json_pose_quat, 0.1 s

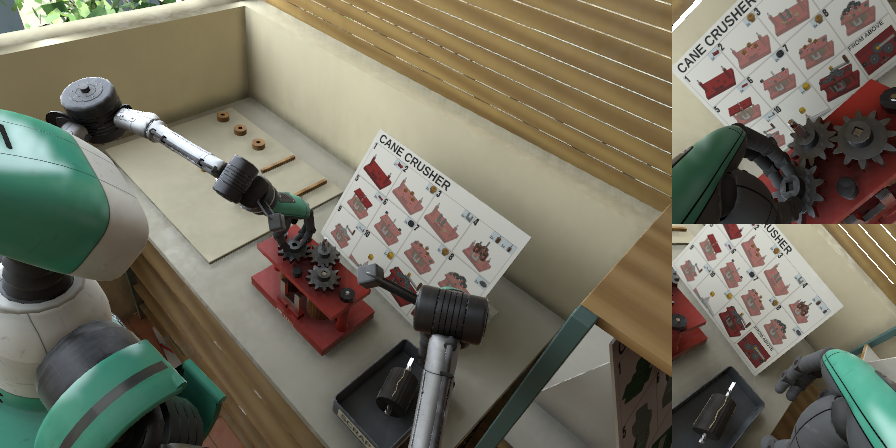R 430 -376 259, -1 0 -100, 98 18 -1, 44, tips 15 17 124, 23 76 126, 6 77 126, -10 40 66, -21 39 59. L 496 -25 154, 1 -1 -100, -97 22 -2, 17, tips 15 -32 124, 23 -66 125, 5 -62 124, -10 -43 56, -22 -42 51. Base. Camera 9 -489 846, 59 44 -68, 66 -74 9
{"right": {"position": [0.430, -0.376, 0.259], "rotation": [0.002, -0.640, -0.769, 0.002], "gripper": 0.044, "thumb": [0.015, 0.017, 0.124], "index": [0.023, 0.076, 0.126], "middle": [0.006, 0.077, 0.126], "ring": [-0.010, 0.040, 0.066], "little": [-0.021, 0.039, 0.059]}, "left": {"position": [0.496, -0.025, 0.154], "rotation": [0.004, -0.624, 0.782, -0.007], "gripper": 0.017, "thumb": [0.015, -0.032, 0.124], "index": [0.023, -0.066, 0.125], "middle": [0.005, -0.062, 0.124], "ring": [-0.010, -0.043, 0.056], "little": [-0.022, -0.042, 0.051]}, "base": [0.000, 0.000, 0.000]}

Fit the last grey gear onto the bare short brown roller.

{"right": {"gripper": 0.045, "thumb": [0.015, 0.016, 0.124]}, "left": {"position": [0.495, -0.025, 0.151], "rotation": [0.004, -0.625, 0.781, -0.007], "gripper": 0.002, "thumb": [0.015, -0.050, 0.118], "index": [0.022, -0.056, 0.122], "middle": [0.006, -0.052, 0.120], "little": [-0.022, -0.042, 0.052]}}
